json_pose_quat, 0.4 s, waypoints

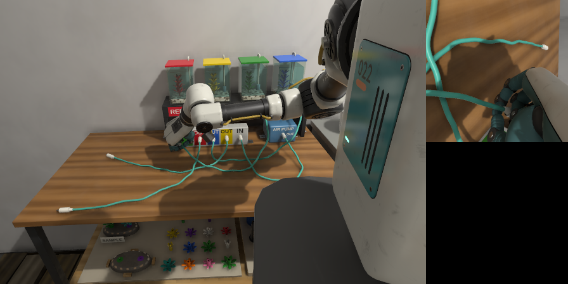R 400 -531 37, -2 -62 -78, 89 35 -30, 0, tips 17 40 106, 21 50 107, 7 45 63, -10 41 57, -22 41 52. Base. Camera 172 208 466, 15 -87 -48, -99 -15 -4
{"arm": {"position": [0.400, -0.531, 0.037], "rotation": [0.163, 0.494, 0.805, -0.286], "gripper": 0.000, "thumb": [0.017, 0.040, 0.106], "index": [0.021, 0.050, 0.107], "middle": [0.007, 0.045, 0.063], "ring": [-0.010, 0.041, 0.057], "little": [-0.022, 0.041, 0.052]}, "base": [0.000, 0.000, 0.000]}

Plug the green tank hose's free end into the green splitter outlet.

{"arm": {"position": [0.401, -0.529, 0.037], "rotation": [0.161, 0.488, 0.810, -0.281], "thumb": [0.019, 0.051, 0.100], "index": [0.022, 0.041, 0.101], "ring": [-0.010, 0.043, 0.055], "little": [-0.021, 0.042, 0.051]}}
